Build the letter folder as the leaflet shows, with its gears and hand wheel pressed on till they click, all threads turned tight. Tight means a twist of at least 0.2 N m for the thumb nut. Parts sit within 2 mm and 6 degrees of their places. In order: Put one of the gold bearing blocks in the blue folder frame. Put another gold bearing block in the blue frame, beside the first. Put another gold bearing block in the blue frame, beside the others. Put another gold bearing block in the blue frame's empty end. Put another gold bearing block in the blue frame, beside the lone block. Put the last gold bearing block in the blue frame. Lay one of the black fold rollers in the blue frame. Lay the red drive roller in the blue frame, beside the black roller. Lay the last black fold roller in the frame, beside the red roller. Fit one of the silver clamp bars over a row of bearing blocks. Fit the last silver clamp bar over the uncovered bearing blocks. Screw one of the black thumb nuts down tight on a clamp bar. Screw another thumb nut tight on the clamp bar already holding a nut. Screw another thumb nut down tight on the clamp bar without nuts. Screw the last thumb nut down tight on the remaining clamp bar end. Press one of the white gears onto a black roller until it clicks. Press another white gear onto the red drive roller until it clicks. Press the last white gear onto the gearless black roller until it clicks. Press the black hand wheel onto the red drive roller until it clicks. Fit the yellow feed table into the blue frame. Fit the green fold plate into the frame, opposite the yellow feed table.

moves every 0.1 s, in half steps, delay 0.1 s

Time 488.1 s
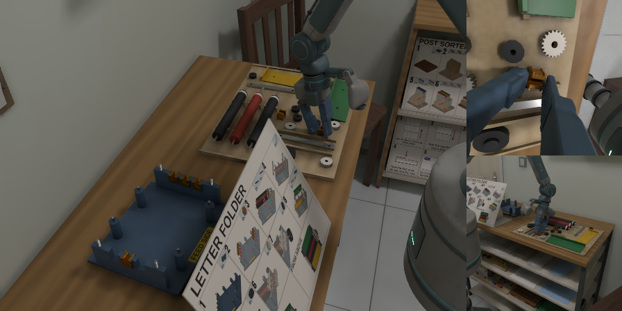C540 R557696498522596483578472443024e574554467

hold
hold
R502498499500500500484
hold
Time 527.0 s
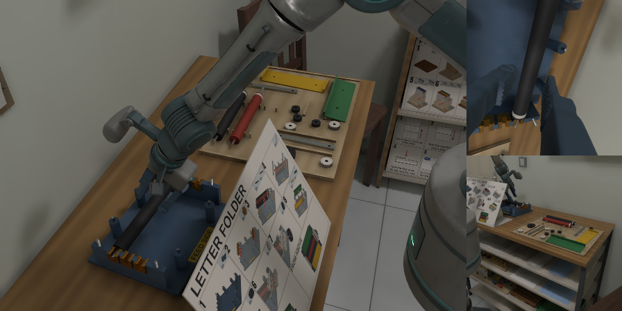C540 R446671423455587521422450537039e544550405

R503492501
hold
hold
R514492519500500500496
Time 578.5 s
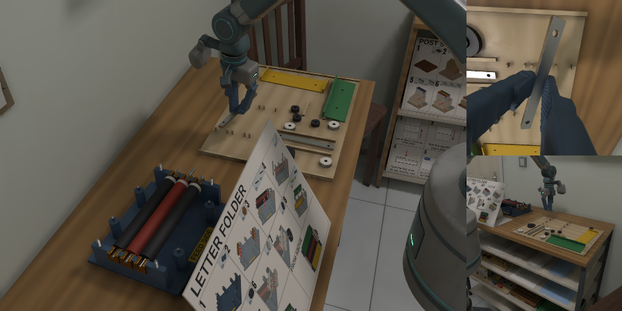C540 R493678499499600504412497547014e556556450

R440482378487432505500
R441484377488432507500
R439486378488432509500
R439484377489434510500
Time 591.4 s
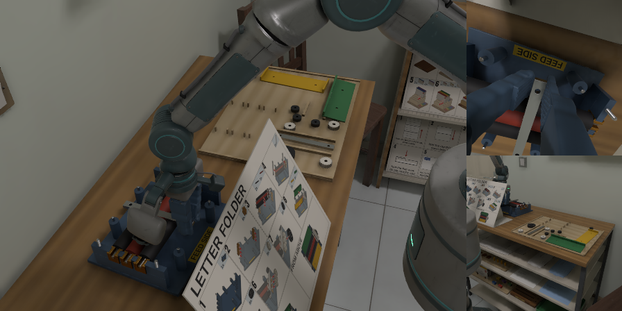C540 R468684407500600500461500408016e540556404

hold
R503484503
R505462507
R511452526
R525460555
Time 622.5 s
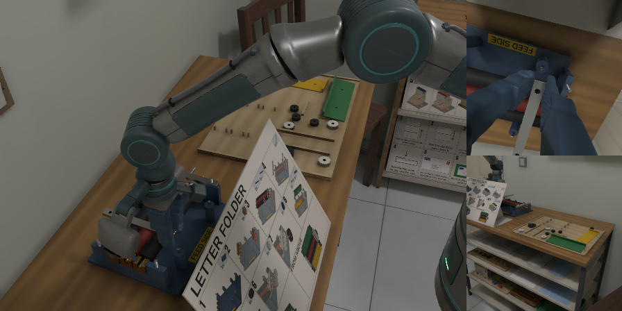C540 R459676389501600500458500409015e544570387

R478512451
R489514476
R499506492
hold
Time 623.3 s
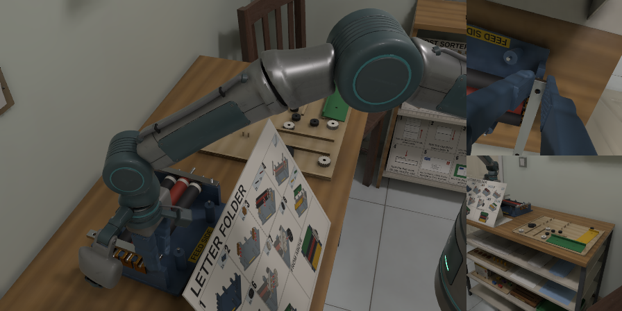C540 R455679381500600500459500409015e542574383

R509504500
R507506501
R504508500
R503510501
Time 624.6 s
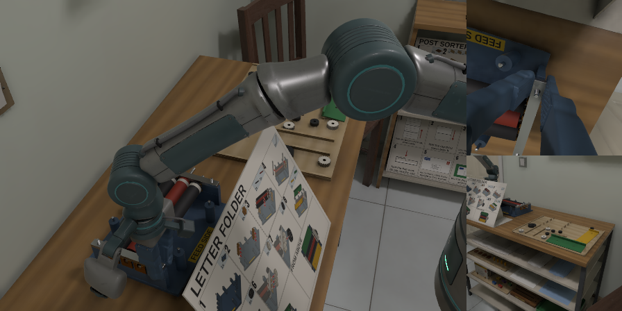C540 R456686381500600500459500409016e541577383

hold
R503498501500500500510
hold
hold
hold
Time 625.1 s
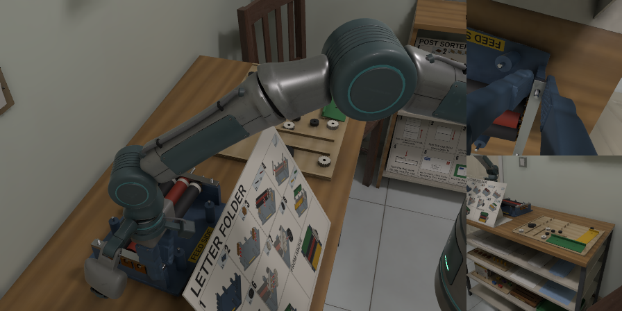C540 R456686381500600500459500409024e541578383

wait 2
R503492501
R502482499
R501468497
R501456497
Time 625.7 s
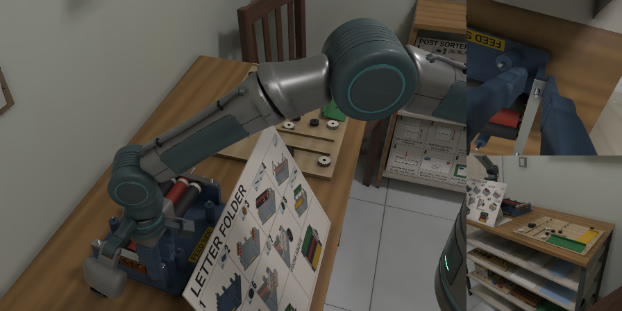C540 R456684381500600500459500409026e542576383

R502452499
R503458501
R503470501
R503484501
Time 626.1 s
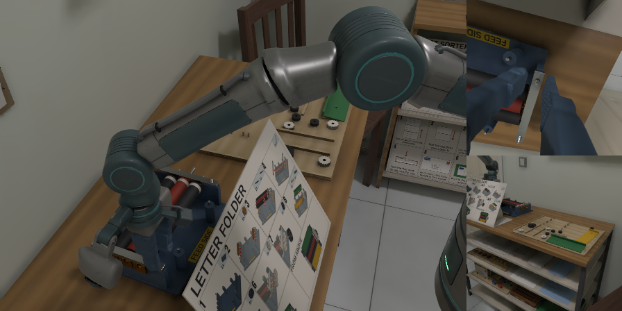C540 R456677381500600500459500409026e543573383

hold
hold
hold
R513484518500500500505
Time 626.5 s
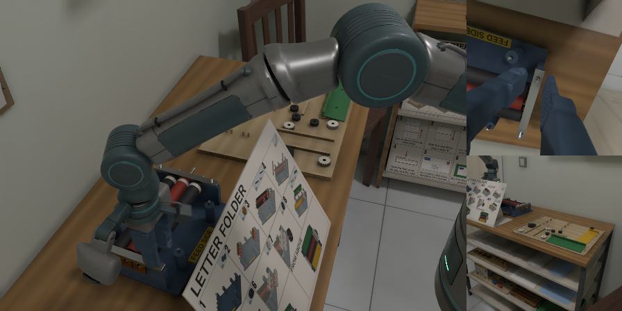C540 R456675381500600500459500409026e543572383

R522472540500498500500
R537472573498494501500
R550484598498492501500
R558494616497490499500
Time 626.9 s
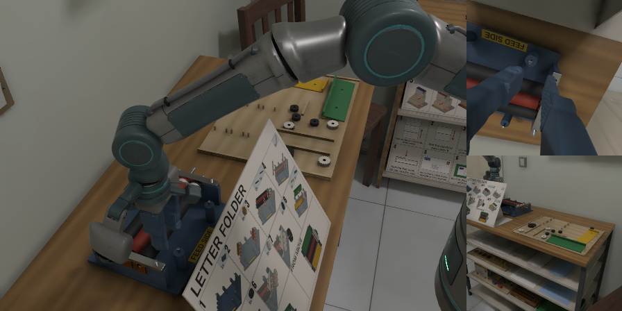C540 R460672391500600500461500408031e546567387

R563496621497490499500
R562496622497488499500
R564496621500488500500
R565496621500490500500
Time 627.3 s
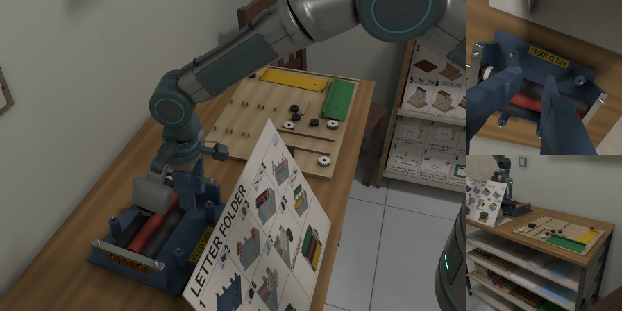C540 R474671418500600498470498405031e554557403

R570498620499490498500
R571496618499490498500
R576496616500490500500
R579496612500490500500
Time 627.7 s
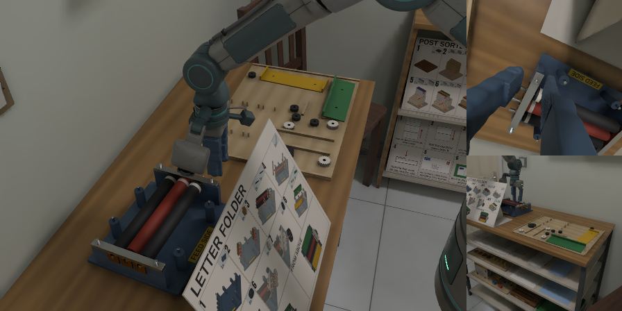C540 R486671439500600497476497403031e559553412

R584498609500490498500
R585498606500492498500
R588496602500492500500
R593496600500492500500
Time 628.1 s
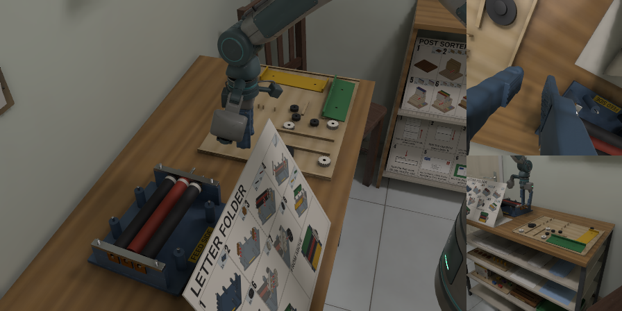C540 R502671462500600496482496402031e567550424

R595496599500492500500
R597498596500492498500
R599498592500492498500
R599498592500492498500
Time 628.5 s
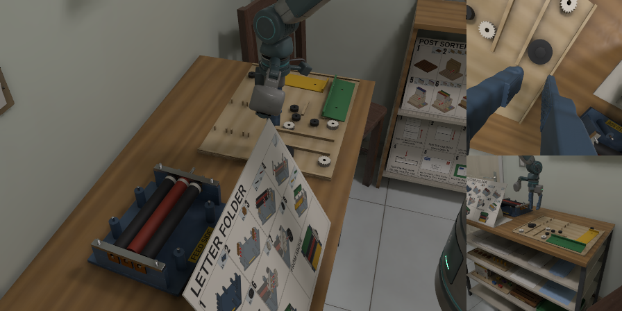C540 R524671484500600495489495401031e579547437

R600498591500492500500
R596502588500490500500
R592510584500490498500
R573528567500492498500
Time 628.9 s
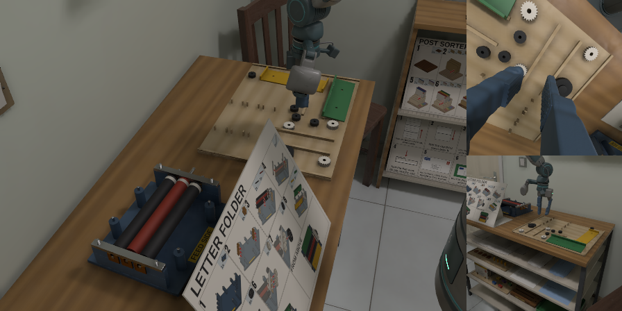C540 R541672501499600494495494400031e587548445

R555546547500494498500
R531560525500496500500
R516566513500496500500
R508562504500496500500
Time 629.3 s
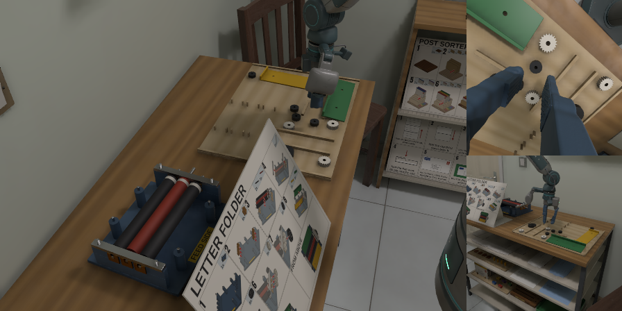C540 R551684510500600492499492400031e590556455

R504550500502496500500
R502526496
R500506496
hold
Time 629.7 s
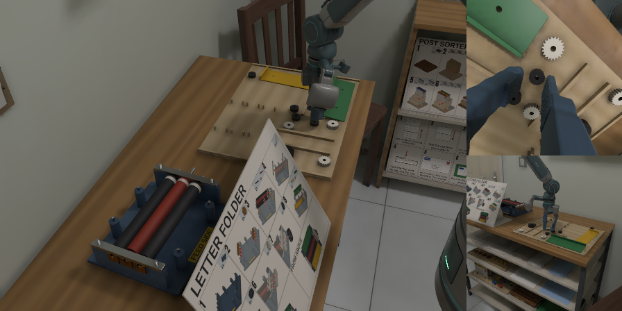C540 R551691510500600493501493400031e589560457

hold
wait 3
R500498496
R498498494
hold
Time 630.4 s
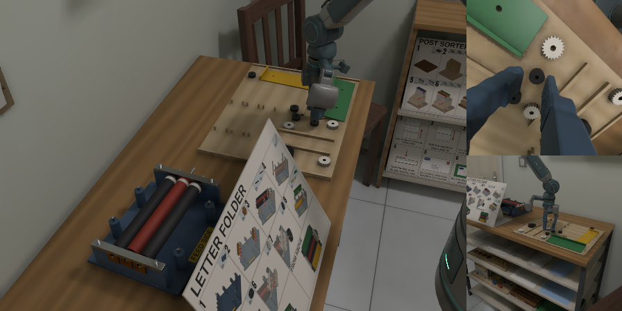C540 R551691510500600493501493400031e589560457

hold
R502496498
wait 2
R502498494
R502504492
R502520494
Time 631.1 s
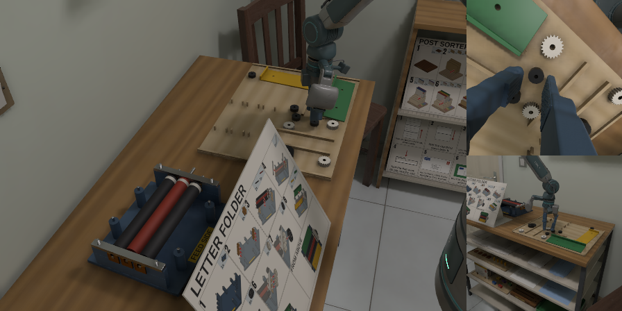C540 R551691510500600493501493400031e589560457

R502532496
R502538498
R502526498
R502512496
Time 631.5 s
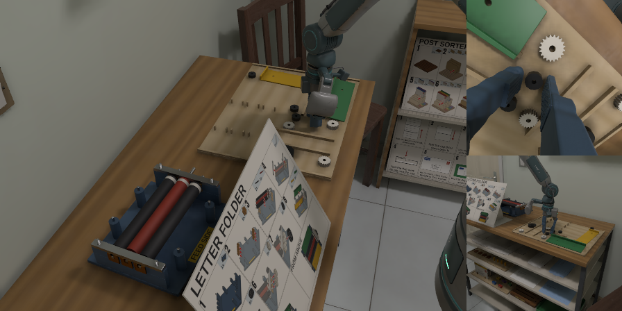C540 R551697509500600493501493400031e587563459

R500500498
hold
hold
R500498498500500500481
hold
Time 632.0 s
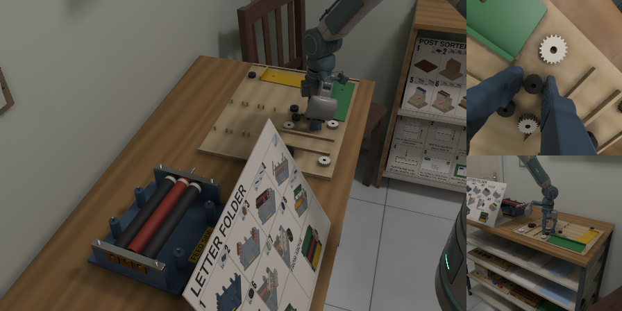C540 R551699509500600493501493400031e587565459

hold
hold
R502494498
R502478498
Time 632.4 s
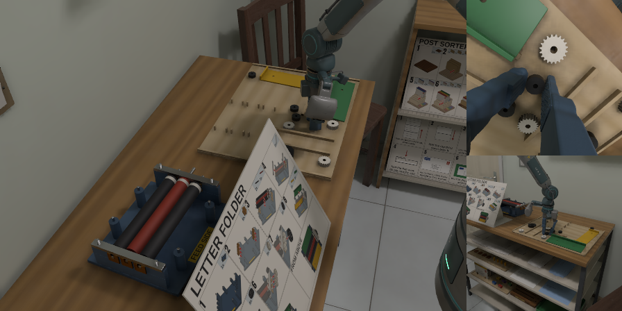C540 R551699509500600493501493400025e587565459

R500456498
R492430492500498500500
R482418484500494500500
R448428466502492500500
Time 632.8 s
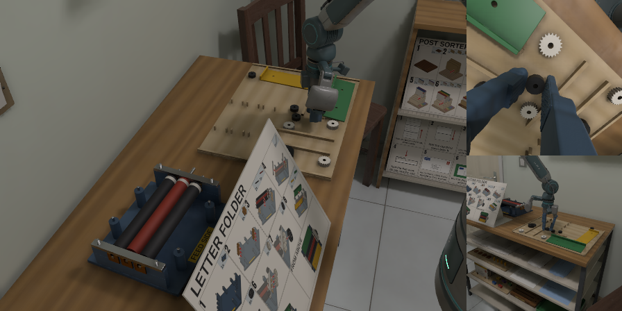C540 R549687508500600493502493400025e589557455

R415450447502490500500
R392468435502490500500
R389474430502492500500
R391474428502492502500
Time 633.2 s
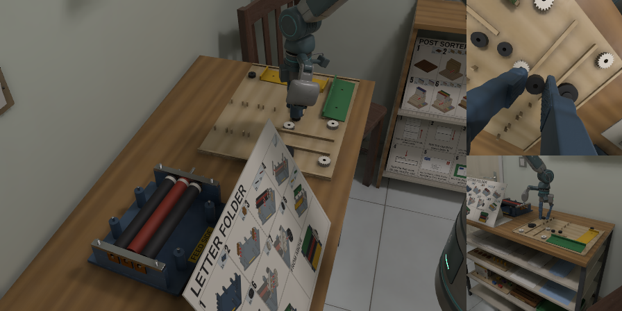C540 R530679497501600495509495401025e580554446

R394474423500490502500
R399474418500490502500
R406474410502490502500
R412474404502490502500
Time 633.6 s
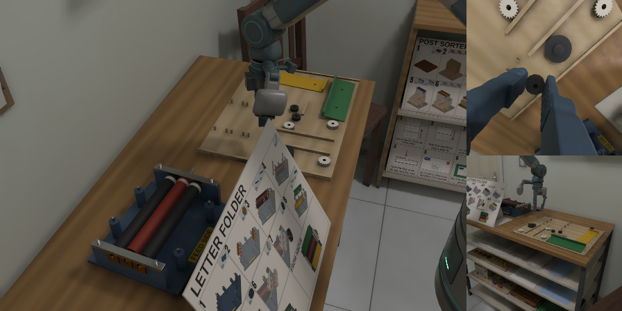C540 R511675483501600496514496401025e572555438

R419472397502490502500
R427474392502492500500
R436474386502490500500
R442476384500490502500
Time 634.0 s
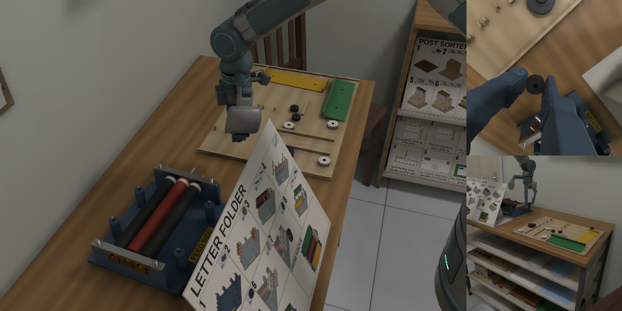C540 R493670459501600498522498402025e564553423

R446480385500490502500
R454498402500492500500
R463518422500492500500
R478536452499492502500
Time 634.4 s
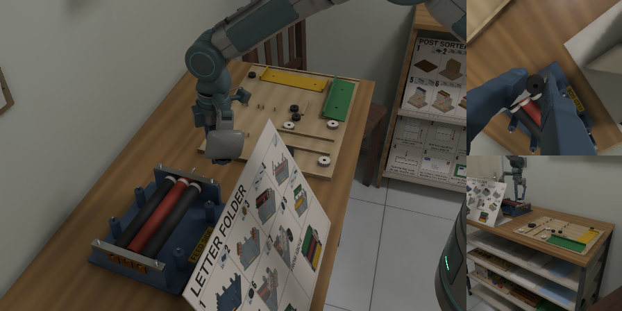C540 R485668441501600499527499404025e560552414

R490538476499494502500
R500526492
hold
hold
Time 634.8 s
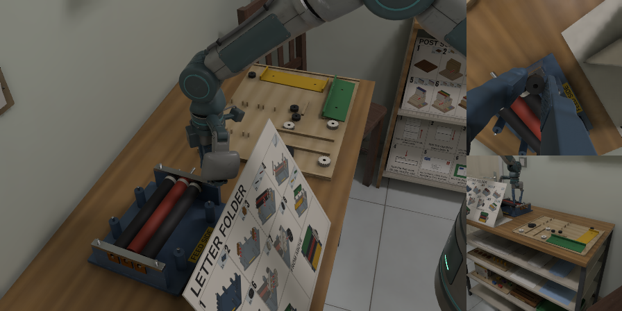C540 R482675436501600499530498405025e556556412

hold
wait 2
R503498503
hold
hold
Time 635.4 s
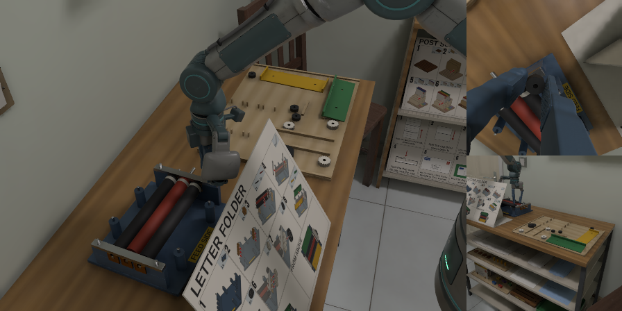C540 R482675436501600499530498405025e557556412

hold
R500502500492500498500
R498508499485500493500
R498514499487500494500
R500516500
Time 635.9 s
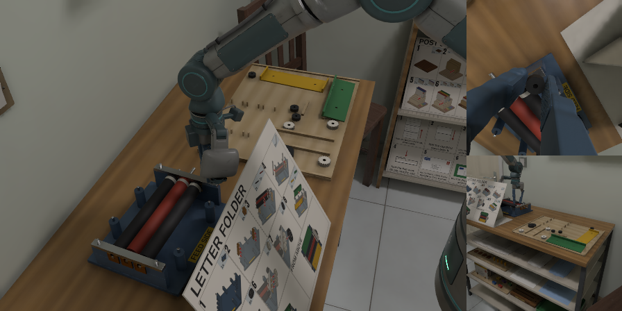C540 R482677436503600492530492405025e555560414

R502514499
R504514499
hold
hold
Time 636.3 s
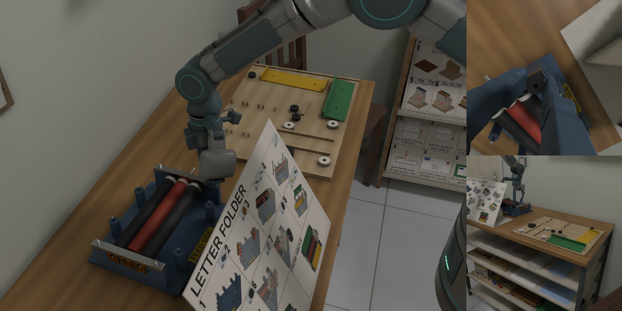C540 R482680436504600491530491405025e554562415

hold
R502498499500500500512
hold
hold
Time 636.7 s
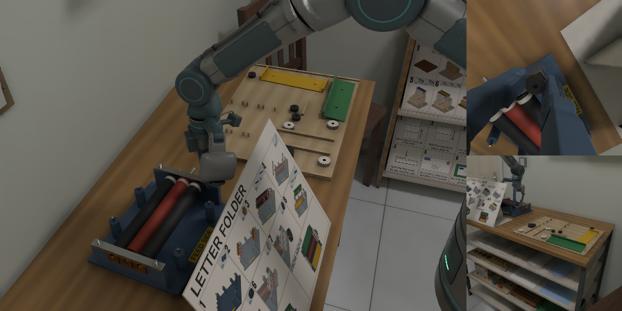C540 R482680436504600491530490405037e554562415

hold
R500498500502500501500
R488496498509500505500
R473494498517500507500
